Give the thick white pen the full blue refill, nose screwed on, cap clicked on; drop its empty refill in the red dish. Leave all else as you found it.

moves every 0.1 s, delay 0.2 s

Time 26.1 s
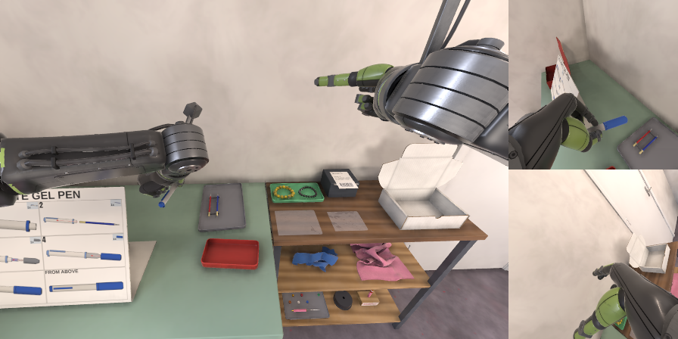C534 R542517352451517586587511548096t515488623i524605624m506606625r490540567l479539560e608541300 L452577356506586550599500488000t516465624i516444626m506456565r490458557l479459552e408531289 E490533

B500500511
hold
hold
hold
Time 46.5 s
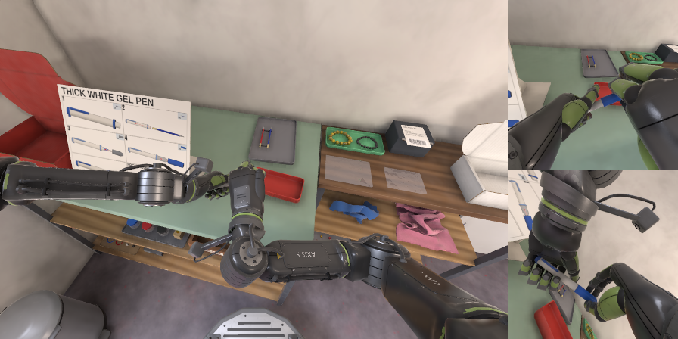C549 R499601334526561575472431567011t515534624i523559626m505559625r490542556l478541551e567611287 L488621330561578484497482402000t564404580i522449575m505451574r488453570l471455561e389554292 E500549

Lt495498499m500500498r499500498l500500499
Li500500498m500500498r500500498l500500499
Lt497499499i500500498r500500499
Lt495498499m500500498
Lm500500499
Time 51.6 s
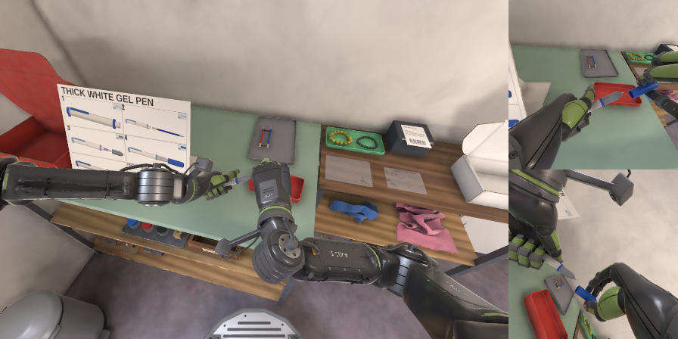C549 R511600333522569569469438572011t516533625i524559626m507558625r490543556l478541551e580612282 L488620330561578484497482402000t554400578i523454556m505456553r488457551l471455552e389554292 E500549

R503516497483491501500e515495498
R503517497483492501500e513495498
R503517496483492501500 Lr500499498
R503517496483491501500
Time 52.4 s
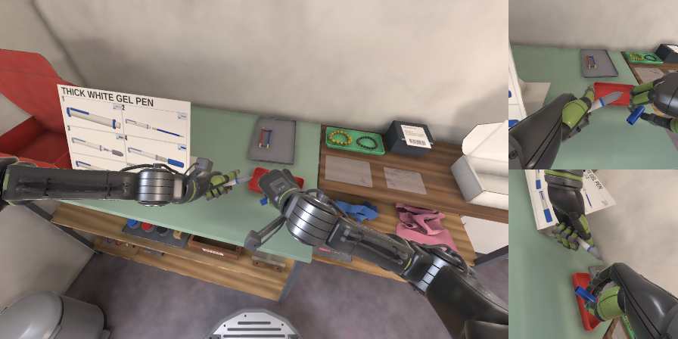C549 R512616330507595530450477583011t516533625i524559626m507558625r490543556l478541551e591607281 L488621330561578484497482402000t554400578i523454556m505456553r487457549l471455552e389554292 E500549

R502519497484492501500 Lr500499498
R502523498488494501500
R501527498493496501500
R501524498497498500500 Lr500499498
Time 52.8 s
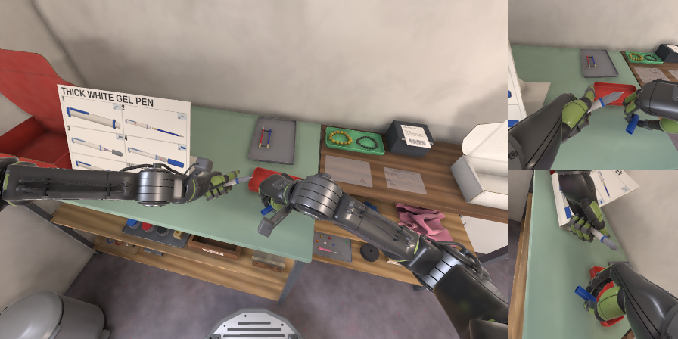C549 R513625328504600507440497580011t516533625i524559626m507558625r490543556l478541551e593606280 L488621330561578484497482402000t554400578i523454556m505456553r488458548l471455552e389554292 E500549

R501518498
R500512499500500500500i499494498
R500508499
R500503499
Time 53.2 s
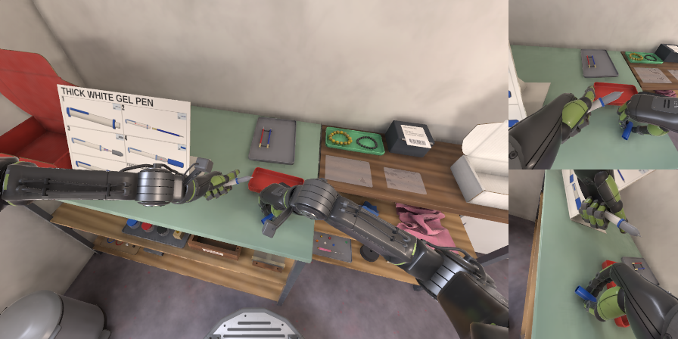C549 R513635328504600502438500578011t516533625i524559626m507558625r490543556l478541551e594608277 L488621330561578484497482402000t554400578i523454556m505456553r488458547l471455552e389554292 E500549

hold
hold
Rt500509498i500497499m499495498 L503489499498503496500
Rt500501500i500499500m500499500e500501499 L506477498496506492500e498481498
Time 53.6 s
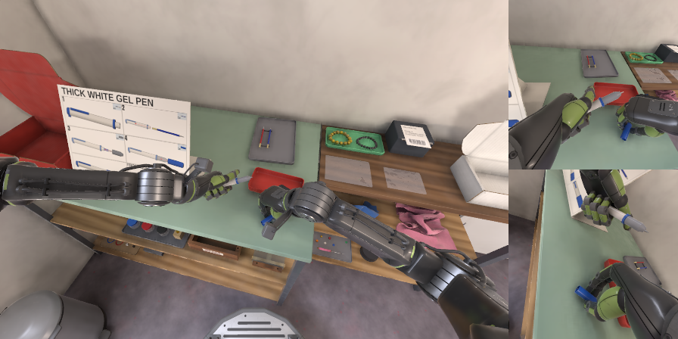C549 R513636328503600502438500578011t515533625i524559626m507558625r490543556l478541551e594608277 L488621330561578484497482402000t554400578i523454556m505456553r488458547l471455552e389554292 E500549

Rt500498500i500502500m500502500 L508470498495507488500i500499500m500499501r500499502l500500501e499474498
Rt500497500i500505500m500505500e503497502 L509471498495508487500
Rt500495499i500508500m500508500r500499502l500499501e510486510 L506481500497505491500i500499499m500498499r500499498l500500499
Rt500495499i500508500r500499504l501497503e514475518
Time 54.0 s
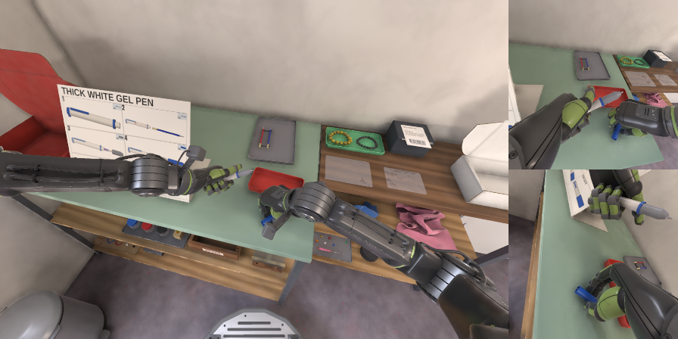C549 R513636328503600502438500578014t515530625i524560626m506559625r490543556l478541551e594607277 L491611329569568474486477404000t554400578i523454556m505456553r488458548l471455553e389544291 E500549

Rr500499503l501498505e515471521 L501499499
R500499500t500499500i500505500r500499506e513470520
R500499499500500501500t500501500e510469519
R500499499r500499505l500500502e508468519 L500499498i500498500
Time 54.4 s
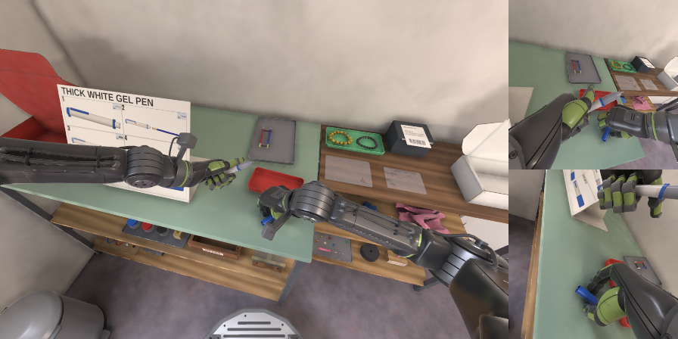C549 R513636328504600502438500578026t515526624i524566625m506566625r490541560l479539555e600596285 L492608330571564471482476405000t554400578i523455556m505456553r488458546l471455552e389542291 E500549

Rr500500502e505468519
Rt500505499m500499500l500500503e502469518
R499499499t501511498i499496500m500496499r500500498l501501500e500469517
Rt501515496i499493499m499494498r500500497l501501498e498468517
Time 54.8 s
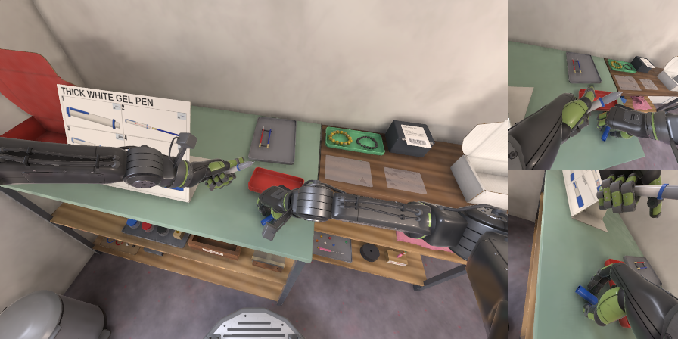C549 R513636328503600502438500579026t515527624i524569625m506567625r490540565l478539557e603582293 L492608329571564471482476405000t554400578i523454556m505456553r488458546l471455552e389542291 E500549

Rt501512496i499493498m499494498r500500497e496467517
R500498499t499491502i501501500m500503501r500500502l500500502e494467516
Rt499488503i501502501m501504502r500500502l500499503e492466515
R499498499t499488503m501505502r500500502e490467514
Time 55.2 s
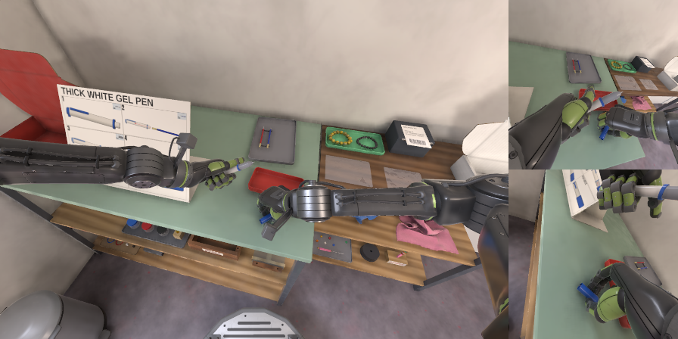C549 R513636328503600502438500579013t516537622i523565624m506563624r490541563l479540556e601568300 L492608329571564471482476405000t554400578i523454556m505456553r488458546l471455552e389542291 E500549

Rt500496501i500500501m500501501r500500501e487469513
R500495500t500501500r500500501e491474509 L502501499499502498500
R501490500e495480504 L504503498498504495500e504498504
R500486499 L505503499498504494500e506497506
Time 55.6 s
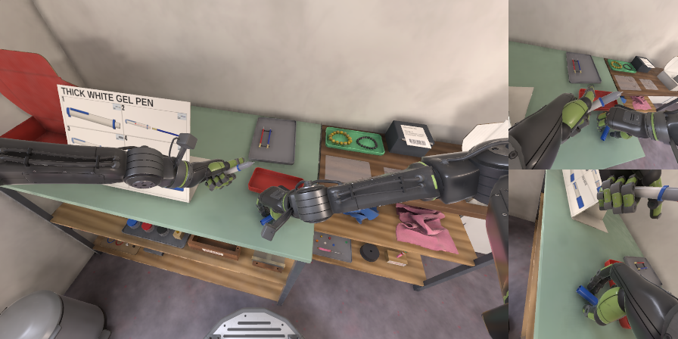C549 R513636328503600502438500579027t515525625i524567626m506567626r490540565l479539559e597556305 L492608329572563470482476405000t554400578i523454556m505456553r488458546l471455552e389542291 E500549

R500485499 L506504499498504493500e504509505
R500484499499502501500 L506508500497504492500
R499482500498506502500 L506518498496505491500
R498480501497510502500 L506524497496506491500i500499500m500499501r500499502l500500501e495561490
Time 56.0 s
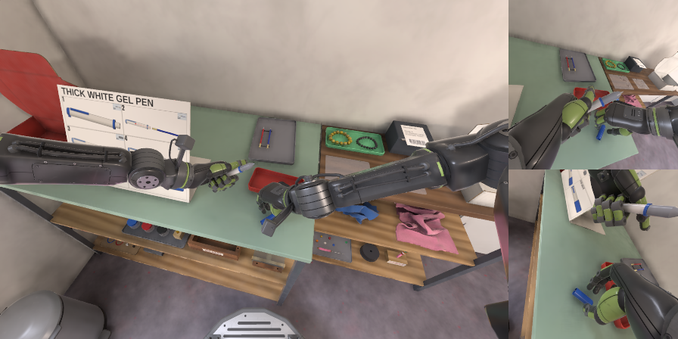C549 R513631328503600502439500579025t515527625i524566626m506566626r490540566l479539559e597551305 L494610329575555464473475407000t554400578i523454556m505456553r488458546l471455552e390548292 E500549

R498484502495514503500 L505523498497505492500
R499488502494516504500 L505518498498504493500
R499490502494517504500 L503510498499502495500i500499499m500499499l500500499
R499491502494517504500 L502503499m500498498r500499497
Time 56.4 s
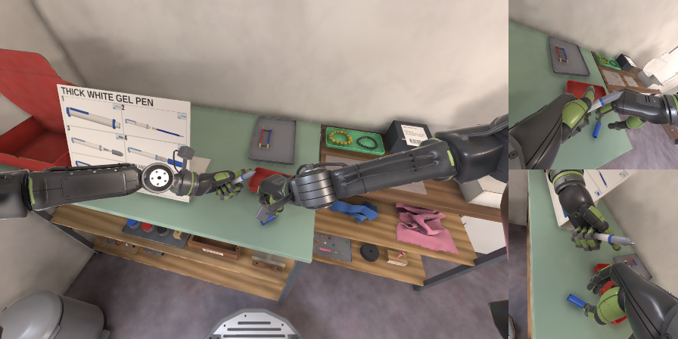C549 R512624328499600496453503588024t515527625i524566626m506566626r490540566l479539559e597548305 L497619328578543455463473411000t554400578i523454556m505456554r488458549l471455553e390570289 E500549

R499491501494517504500e497499502
R499491502494517504500e497498502
R498490502494517504500e494496503
R499491502494517504500
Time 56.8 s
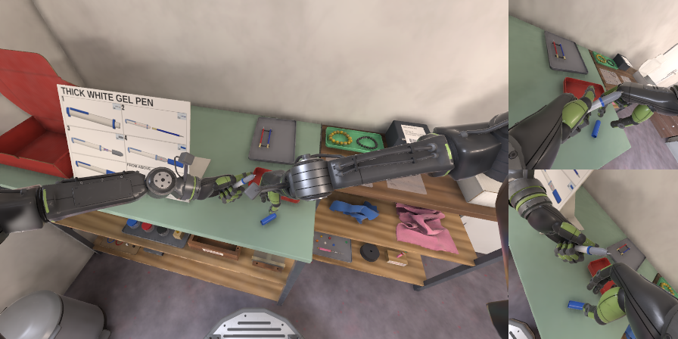C549 R511620329490599488476509597024t515527625i524566626m506566626r490540566l479539559e596548306 L497620328579540454461474412000t554400578i523454556m505456553r488458547l471455552e390572288 E500549

R499490502495517504500 L500499499
R499491501494518504500
R498491501494518504500
R499491501494517504500
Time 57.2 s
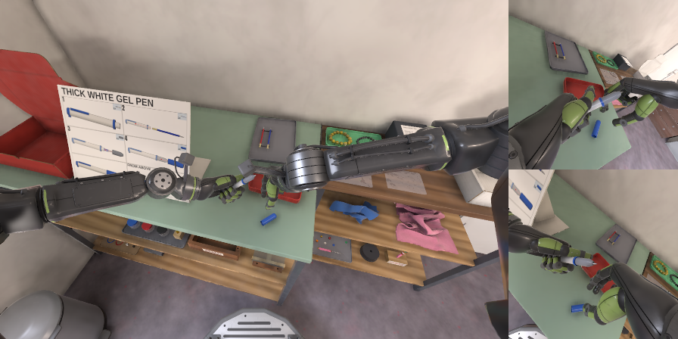C549 R510616330480597484501517599024t515527625i524566626m506566626r490540566l479539559e594548307 L497621328579540454461474412000t554400578i523454556m505456553r488458547l471455552e390573288 E500549

R499491501494517504500
R499491501494517504500e496496502
R499491501494517504500
R499490501494517504500
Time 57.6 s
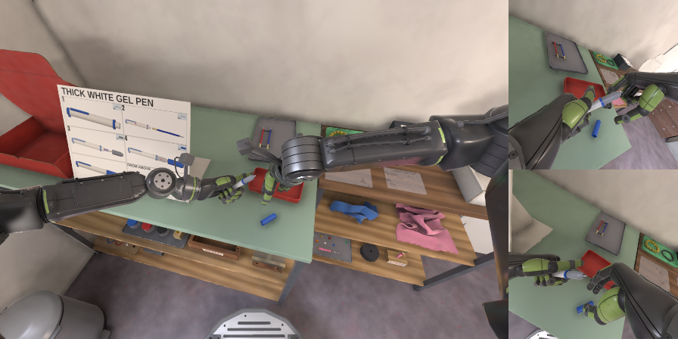C549 R509613331470593481525527593024t515527625i524566626m506566626r490540566l479539559e592547308 L497621328579540454461474412000t554400578i523454556m505456553r488458547l471455552e390573288 E500549

R499491500494517505500
R499491501494517504500
R499491501494517504500
R499491501494517504500
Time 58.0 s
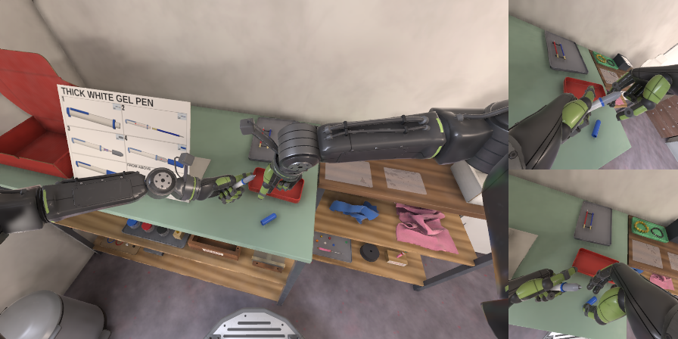C549 R508609331459589482546537581024t515527625i524566626m506566626r490540566l479539559e591547308 L497621328579540454461474412000t554400578i523454556m505456553r488458547l471455552e390572288 E500549

R499491500494517504500
R498491500494517504500
R498491500494517504500e498495501
R499491501494517505500
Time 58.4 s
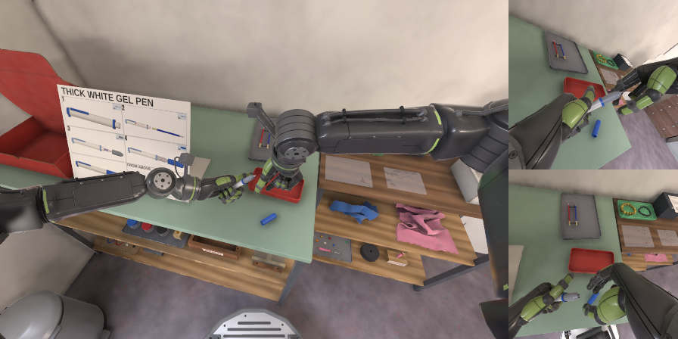C549 R507605332449585486562547563024t515527625i524566626m506566626r490540566l479539559e590547309 L497621328579540454461474412000t554400578i523454556m505456553r488458547l471455552e390572288 E500549

R499490500495517504500
R499491500494517504500
R498491500494517504500
R498491500494517504500
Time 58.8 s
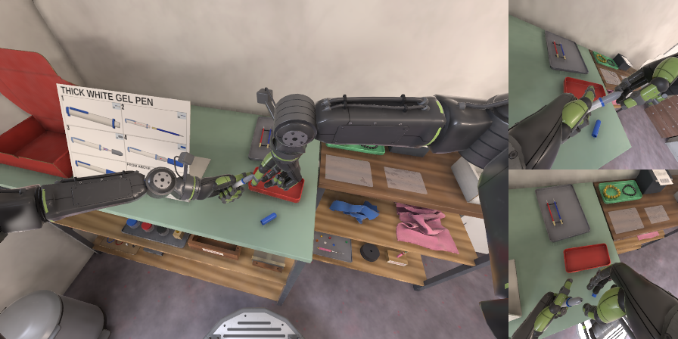C549 R506601333441581493572556541024t515527625i524566626m506566626r490540566l479539559e589545309 L497620328579540454461474412000t554400578i523454556m505456553r488458547l471455552e390572288 E500549

R498491500494517504500
R499491500494517505500
R499493499495514504500e499495500
R499495498497509502500e497487500
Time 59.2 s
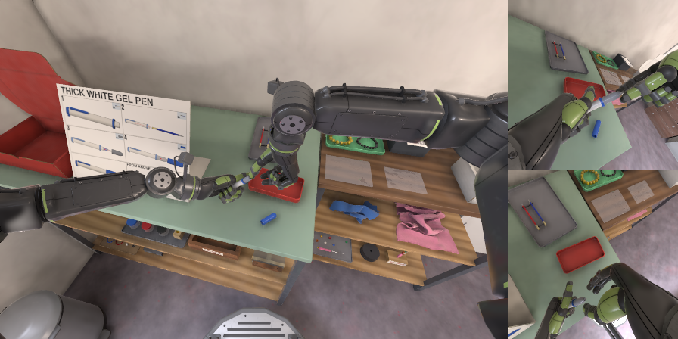C549 R504597334436577502576563516024t515527625i524566626m506566626r490540566l479539559e589545309 L497620328579540454461474412000t554400578i523454556m505456553r488458547l471455552e390572288 E500549

R495496496497505502500e492458497
R497496498497506502500e487428489
R500493500497508502500e482427484
R502493501498509502500e481445484
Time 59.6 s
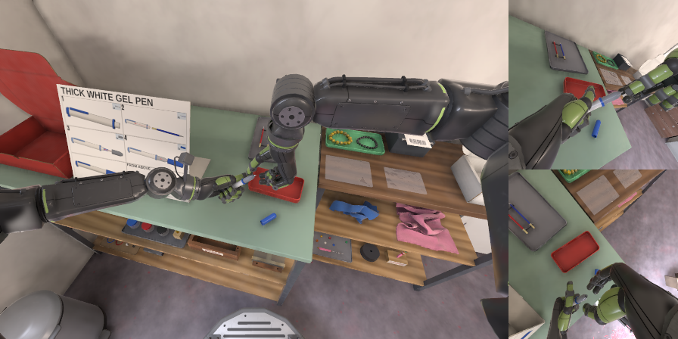C549 R502596333433574507575567502024t515527625i524566626m506566626r490540566l479539559e585528307 L497620328579540454461474412000t554400578i523454556m505456553r488458547l471455552e389572288 E500549

R503496501499506501500e488471490
Re496491497
hold
hold
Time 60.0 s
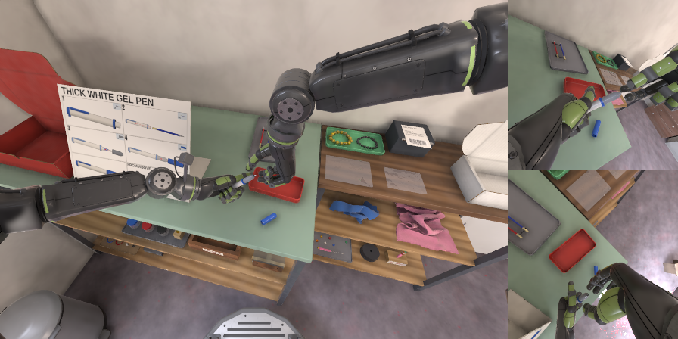C549 R504594334433573512573568493024t515527625i524566626m506566626r490540566l479539559e581513303 L497620328579540454461474412000t554400578i523454556m505456553r488458547l471455552e390572288 E500549

R497503500500499501500t500502499i500498499m500498499
R494507500499499502500t500507499i500496499m500496499
R494510500499499502500t500501500i500499500m500499500
R494510501499499503500t500505499i500498500m500498499
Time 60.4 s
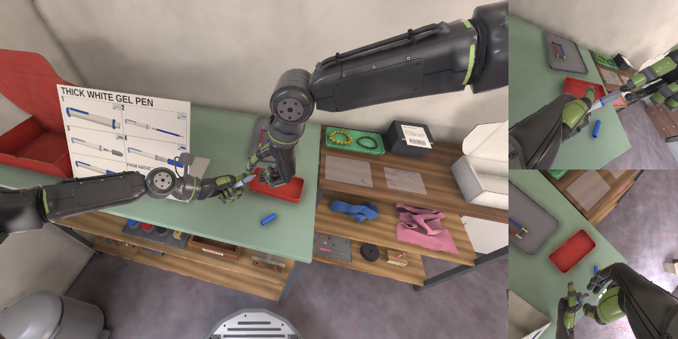C549 R502595334432573511572569493022t515528624i524565625m506565625r490540566l479539559e580515304 L497621328579540454461474412000t554400578i523454556m505456553r488458547l471455552e390572288 E500549

R494510501499499503500t500499500i500501500m500500501
R495509500499499502500m500500501
R497505499500499501500i500501500m500501500
hold
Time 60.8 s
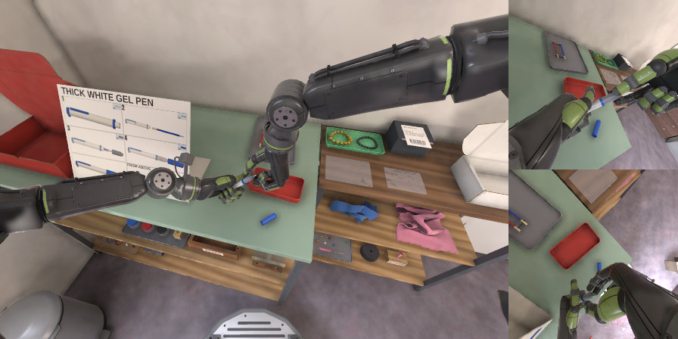C549 R499600335429570509570571493017t515531624i524564625m506564625r490540566l479539559e579519306 L497621328579540454461474412000t554400578i523454556m505456553r488458547l471455552e390572288 E500549

hold
hold
R501500499t500504500i500496500m500496500
R500502500500500501500
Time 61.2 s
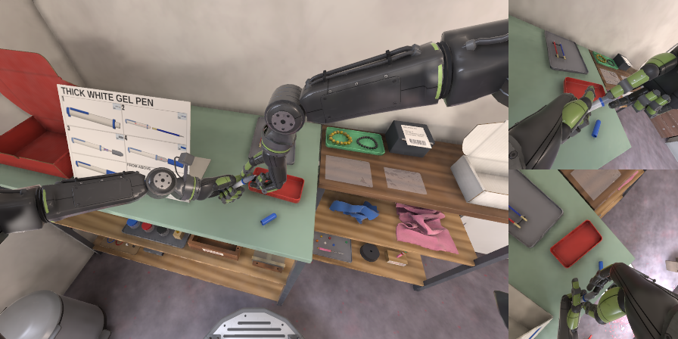C549 R499601335429570509570572493019t515530624i524564625m506564625r490540566l479539559e579519306 L497620328579540454461474412000t554400578i523454556m505456553r488458547l471455552e390572288 E500549

Rt500504500i500496500m500496500
Rt500503500i500495500m500495500
Rt500503500
R501499498503498500500t500503500i500495500m500495500
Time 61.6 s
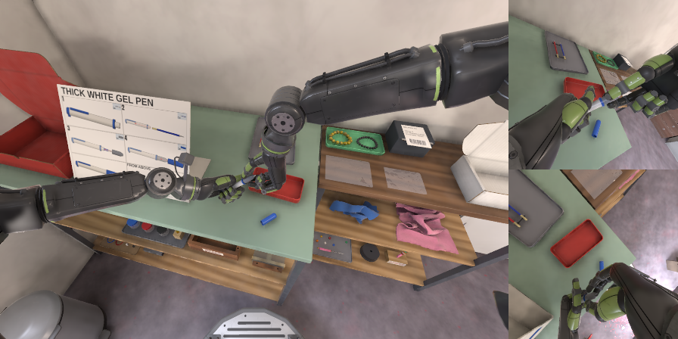C549 R499602335428569509569572493009t515535624i524559625m506559625r490540566l479539559e579520307 L497621328579540454461474412000t554400578i523454556m505456553r488458547l471455552e390572288 E500549

R501499498517485498500t500499500i500498500m500499500
R501499499530471496500t500507498i499497499m500498499r500500499e495479491
R499499497529470496500t501514495i498495497m500495497r500500497l501500498e505497497
R500498497523478497500t501519493i498492496m500493496e521524504
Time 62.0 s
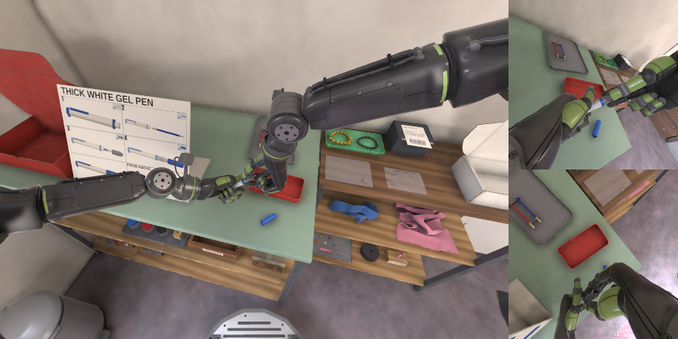C549 R499602335429570509569568525007t516535624i524557626m506556625r490540566l479539559e578515304 L497620328579540454461474412000t554400578i523454556m505456553r488458547l471455552e390572288 E500549

R502498500520482499500r500500497l501500497
R502499501519482499500i498490496r500500497e515517501
R501499499524477497500m499493497l501500497e523531502
R501498498533470497500t498515494r500500497e534551499
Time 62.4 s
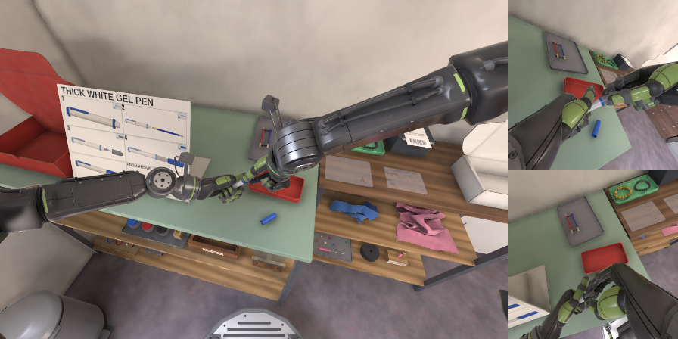C549 R499602335429569508557551564003t518538623i524557625m507555624r490540562l479539556e585523305 L497620328579540454461474411000t554400578i523454556m505456553r488458547l471455552e389572288 E500549

R501498499538465497500t497515494i498489496m500496498l500500498e543562491 Lt501500500
R502498500540463496500t496515494m500499499r500501497l500501498e542556483 Li500499500m500499501r500499502l500500501
R503498500541462496500 Lm500499500
R502498499541461496500t493513495i497488496m500500501l500501499 Lt502501501m500499501
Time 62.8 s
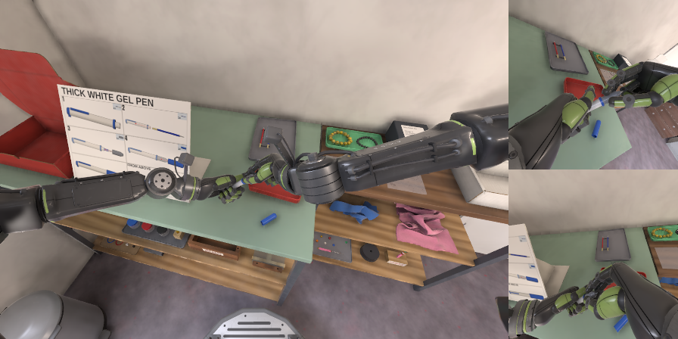C549 R498602335429570508517506598000t521540623i524558625m506551622r490540559l479539553e601545302 L497620328579540454462474411000t555400578i523454556m505456553r488458547l471455552e389572288 E500549

R501498499540462496500e526527477 Lt504502501r500499501
R501499499538464496500t493512495i497486495m501502501r499501499l500501499 Lt506503502
R501500498534467496500 Lt507503502
R502501499527473497500 Li500498499m500497498r499499496l499500498
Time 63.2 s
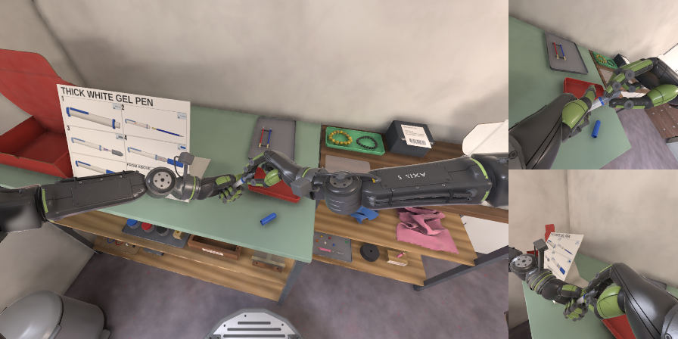C549 R498601335428569509463451579000t520541623i524559626m505549622r490541557l479540552e612558293 L497620328579540454462474411000t559402578i523454556m505457554r488458550l471455553e389572288 E500549

R502501500522478497500t492512495m501503502r500501499l500501499
R502501500520480497500e494549483 Lt501501500
R501500499524477497500i496488495m500499500r500501499
R500499499531469497500t499511496m500498499
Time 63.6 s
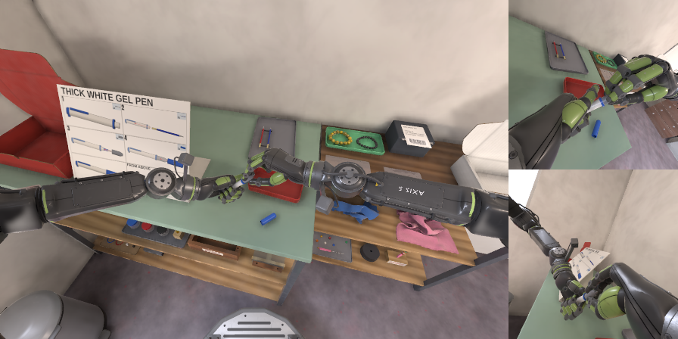C549 R499602335429570509438432539000t513541623i525558626m506553624r490542556l478542551e613579284 L497621328579540454462474411000t564404580i523454556m505456553r487458547l470456551e389572288 E500549

R500500499537463496500 Li500499499m500498499
R500499499539461496500 Lt496498500
R499498499539461495500 Lt494497499i500499500m500499501r500499501l501500501
R499498498539461495500t500509497i498489496m501500500 Lm500499500
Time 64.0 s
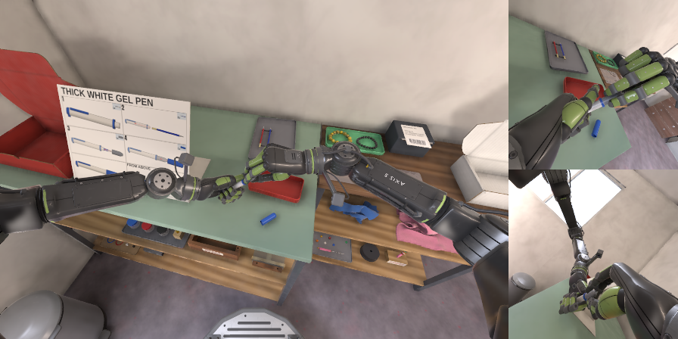C549 R499602335428569509432434469000t513541623i524558626m505552623r490543556l478542551e602589289 L497621328579540454461474412000t563404580i523454556m505456553r487458547l470456551e389572288 E500549

R500499498540460494500t500506498i498490497m501502501 Lt496498499m500499500
R500499498540460494500t500508497i497488495m501501501 Lt496499499m500499500r500499500
R500499498539461494500t501510496i496486494 Lt497499499i500499499m500498499r500499499l500500499
R500499498539461494500t501512495m501500500e481470521 Lt498499500i500498499m500497499r500498497l499499498
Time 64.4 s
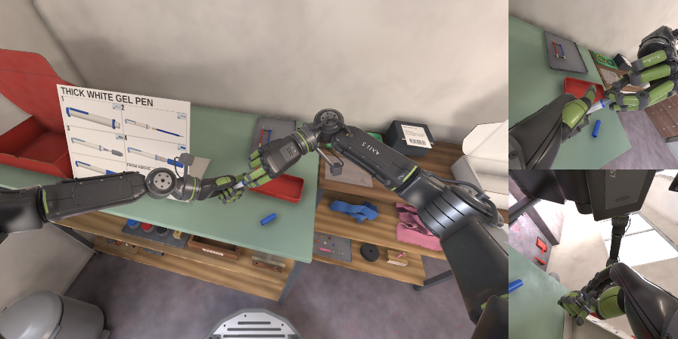C549 R499602335428569509466477409000t513540623i525558626m506552623r490543556l478542551e590582301 L497621328579540454461474412000t557401578i523454556m505456553r487458549l471456552e390572288 E500549

R500498499540461494500t501510496i497489496m500502501 Lt499499500
R501498499540461495500t500507498i498490497m501504502
R501499499532469496500
R501499498516484497500t500509497i497487494m501502501
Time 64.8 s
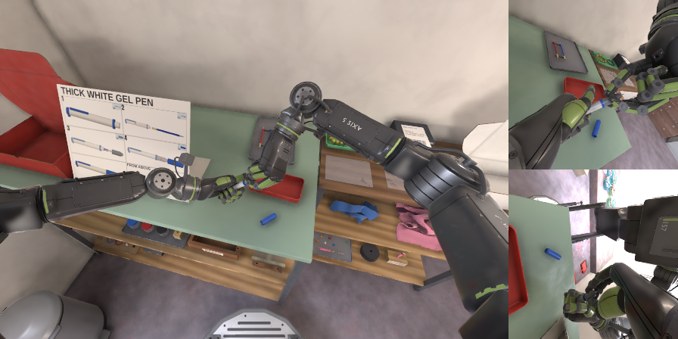C549 R499601335428569509523535409000t514540623i525558626m506552623r490543556l478542551e584571309 L497621328579540454461474412000t555400578i523454556m505456553r487458547l470456551e390572288 E500549

Rt500507498i496488495m500503502
R501499499t501508497i496488495
Rt502510496i496487495m500502501
Rt501506498i498493497m501501501
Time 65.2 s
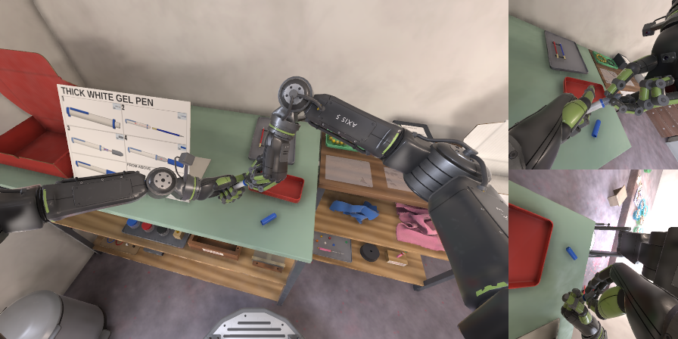C549 R499602335429569509536547419000t513540623i525557625m505552624r490543556l478542551e583568310 L497621328579540453461474412000t555400578i523454557m505456553r487458547l470456551e390572288 E500549

Rt500501500i500499500m501500500
Rt500498500i500502500m500502500
Rt500496500i500504500m500505500
Rt500493500i500506499m500510501r500499502l500499501
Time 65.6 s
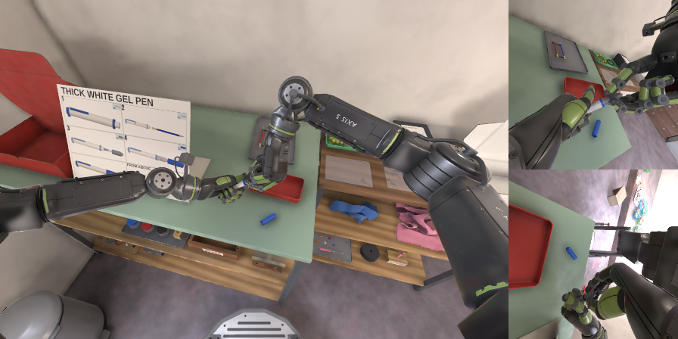C549 R499601335429570509536547419002t514538623i525559626m506552623r490543556l478542551e583568310 L497621328579540453461474412000t555400578i523454557m505456553r487458547l470456551e390572288 E500549

Rt501492501i499505500m500512502r500499504l500498504 Lt499500500m500498499r500499499l500500499
Ri499503500m500510502l501497504 Li500499500m500499500r500499502l500500501
Rt501498501i499500500m500504501r500499506l501499505 Lm500499501
R500499499m501500500 Li500499499m500498500r500499498l500499499
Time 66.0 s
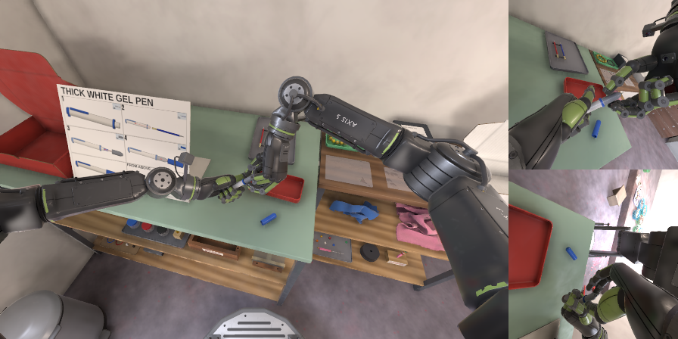C549 R499602335429570509536546419019t514530624i524564625m506564625r490542559l478540554e583568310 L497620328579540454461474412000t554400578i523454556m505456553r487458547l470456551e390572288 E500549

Rr500499505l500500503
R501499499493507501500m500499500r500500502
R501500499478522503500r500500502l500500502
R501500499466534505500
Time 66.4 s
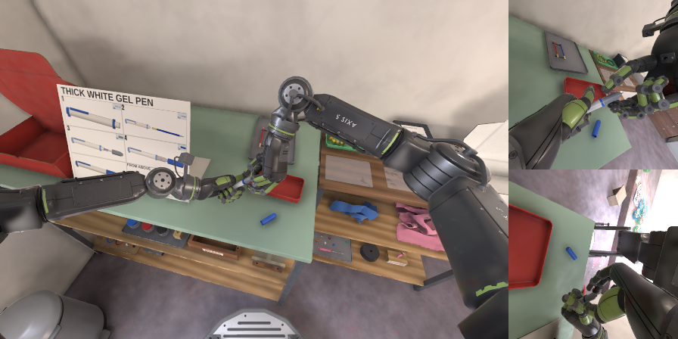C549 R499601335429570509532543416019t515530625i524564625m506564625r490540565l478539558e583569309 L497620328579540454461474412000t554400578i523454556m505456553r487458546l470456550e390572288 E500549

R502500499461538505500
R502500499460539505500 Ll500500499
R501500499460539505500
R501499498461539505500
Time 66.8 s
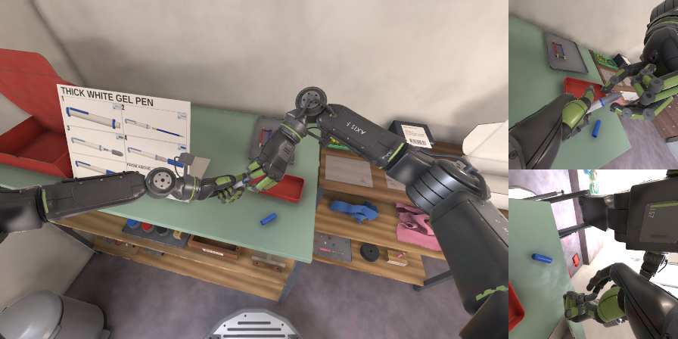C549 R499602335429570509479491403019t515530625i524564625m506564625r490540566l478539559e588578304 L497620328579540454461474412000t554400578i523454556m505456553r487458546l471456550e390572288 E500549

R501499498461538505500
R501499498461538506500
R501499498461539506500
R501499498462539505500
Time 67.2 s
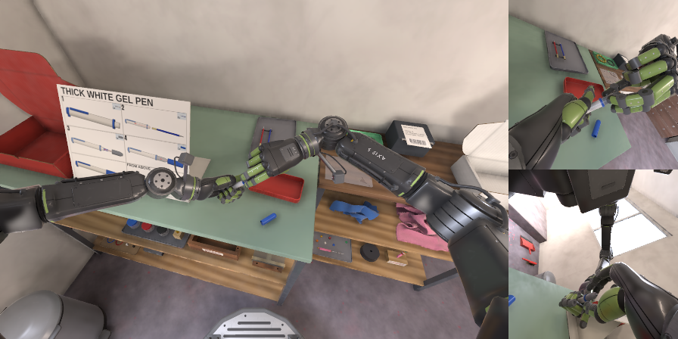C549 R499602335429570508437441450019t515530625i524564625m506564625r490540566l478539559e599586293 L497620328579540454461474412000t554400578i523454556m505456553r487458546l471456549e389572288 E500549

R500499498462539505500
R499498498465535505500
R499498498472528504500
R499498498479522503500
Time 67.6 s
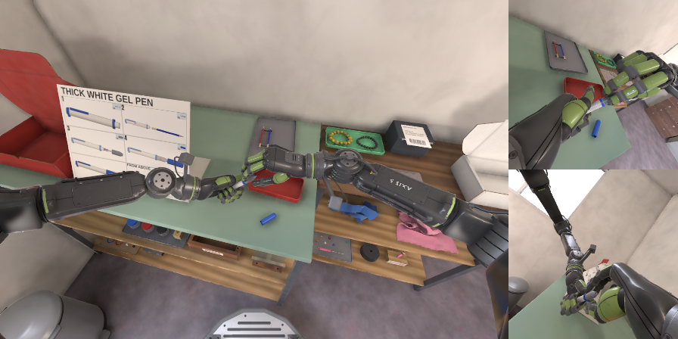C549 R499602335429570508434430527019t515530625i524564625m506564625r490540566l478539559e611583284 L497620328579540454461474412000t554400578i523454556m505456553r487458546l471456549e389572288 E500549

R498497499481519503500
R498496499479521503500
R499497499474526504500
R500499500469530503500e483455523
